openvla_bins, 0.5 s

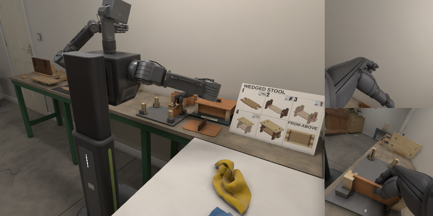R 93 -2 1385, -22 96 19, -75 -29 59, 0, tips 13 33 104, 20 45 105, 5 47 105, -9 35 47, -18 35 43. L -255 -547 1437, 98 16 -14, -19 37 -91, 81, tips 13 10 103, 18 -89 104, 3 -89 105, -11 -90 102, -24 -88 86. Base. Camera 617, 0 -92 -39

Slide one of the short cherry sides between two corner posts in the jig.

128 133 130 128 128 128 0 128 128 128 128 128 128 128 128 128 128 128 128 128 128 128 128 128 127 128 128 128 255 128 128 128 128 128 128 128 128 128 128 128 128 128 128 128 128 128 128
